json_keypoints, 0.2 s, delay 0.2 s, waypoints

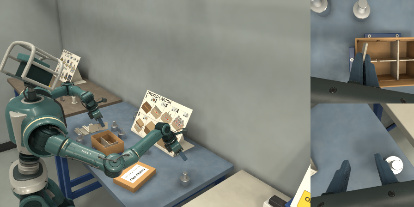R 679 -330 125, 54 -8 -84, -15 -99 0, 46. L 398 159 134, 37 -1 -93, -3 -100 0, 2. Base. Camera -2 -1373 958, 41 82 -40, 90 -44 1
{"right": {"points": [614.2, -320.3, 225.1, 684.0, -297.4, 124.6, 673.9, -363.0, 124.6]}, "left": {"points": [353.7, 160.4, 245.8, 397.8, 148.1, 134.3, 398.5, 170.3, 134.4]}, "base": [0.0, 0.0, 0.000]}

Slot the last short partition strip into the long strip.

{"right": {"points": [613.8, -320.2, 226.0, 683.7, -297.2, 125.5, 673.6, -362.8, 125.4]}, "left": {"points": [373.1, 104.8, 239.1, 419.2, 102.8, 127.9, 415.3, 122.6, 127.7]}, "base": [-0.5, -0.5, 0.001]}
